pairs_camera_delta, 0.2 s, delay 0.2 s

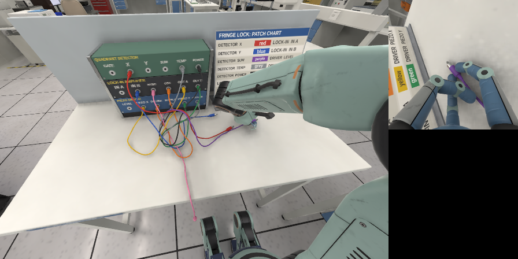R 258 -42 569, 64 21 74, -62 71 34, 22, tips 0 28 102, 13 5 146, -14 6 146. Base. Head -9 49. Camera 1276, 0 -66 -75

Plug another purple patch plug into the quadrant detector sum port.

position x=+1 y=+2 z=+3 rotation rx=-0.1 ry=+0.0 rz=+0.0 grip=-19 thumb thumb_x=+0 thumb_y=+0 thumb_z=-1 index index_x=-16 index_y=-2 index_z=-9 middle middle_x=+16 middle_y=-2 middle_z=-8 | base forward=+0 left=+0 turn_left=+0.0 | head pan=-0.2 tilt=+0.0
